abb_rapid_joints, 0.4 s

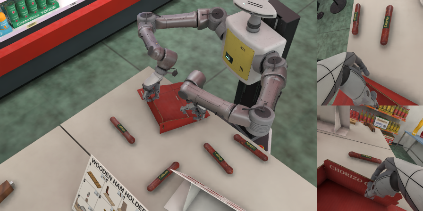R joints 77 46 -57 106 -123 84 -93, 614 -31 87, 1 26 -97, 99 -15 -2, 0, tips 21 56 119, 19 70 122, 7 48 68, -11 47 61. L joints 86 59 -72 108 -80 95 25, 521 148 89, 39 -34 -86, 64 -57 51, 27, tips 15 -20 122, 17 -81 124, 7 -47 80, -11 -44 72. Torso joints 605. Base. Camera 1235 1050 1512, -33 -55 -76, -86 51 0
T_ROB_R: MoveAbsJ [77.4,46.4,-57.3,106.4,-122.8,83.8,-93.4], vmax, fine, tool0;
T_ROB_R: g_MoveTo 0.0;
T_ROB_R: Set_thumb [20.8,55.7,118.8];
T_ROB_R: Set_index [18.8,69.9,121.6];
T_ROB_R: Set_middle [6.9,48.3,67.8];
T_ROB_R: Set_ring [-10.8,46.6,60.5];
T_ROB_L: MoveAbsJ [85.5,58.9,-72.2,107.9,-79.6,95.0,25.5], vmax, fine, tool0;
T_ROB_L: g_MoveTo 27.3;
T_ROB_L: Set_thumb [14.7,-20.4,122.4];
T_ROB_L: Set_index [16.6,-81.0,123.6];
T_ROB_L: Set_middle [6.6,-46.9,80.1];
T_ROB_L: Set_ring [-10.6,-43.5,71.6];
Set_torso [604.7];
Set_base [0.0,0.0,0.0];

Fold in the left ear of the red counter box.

T_ROB_R: MoveAbsJ [76.9,46.0,-57.6,105.8,-123.0,83.3,-93.5], vmax, fine, tool0;
T_ROB_R: Set_thumb [22.0,71.3,110.2];
T_ROB_R: Set_index [22.0,50.7,112.8];
T_ROB_R: Set_middle [7.0,47.9,68.1];
T_ROB_R: Set_ring [-10.8,46.6,60.6];
T_ROB_L: MoveAbsJ [84.1,61.0,-73.9,120.6,-81.3,86.8,63.8], vmax, fine, tool0;
T_ROB_L: g_MoveTo 27.1;
T_ROB_L: Set_thumb [14.3,-20.8,122.9];
T_ROB_L: Set_index [16.2,-80.6,123.6];
T_ROB_L: Set_middle [6.6,-47.0,80.2];
T_ROB_L: Set_ring [-10.6,-43.7,71.1];
